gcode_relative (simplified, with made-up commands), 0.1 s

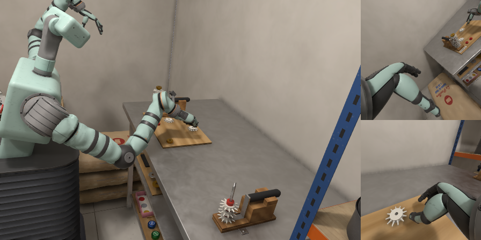R 713 -85 67, 51 40 -76, 62 -79 0, 20, tips 13 17 104, 13 62 105, 5 37 62. L 330 454 374, 0 0 -100, -100 0 0, 81, tips 13 10 103, 18 -89 104, 3 -89 105. Base. Camera 175 -1086 619, 39 82 -43, 92 -38 11

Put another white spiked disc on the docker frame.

T1 G91 G1 X2.0 Y6.6 Z-0.6 A0.0 B0.1 C0.2 S20.1
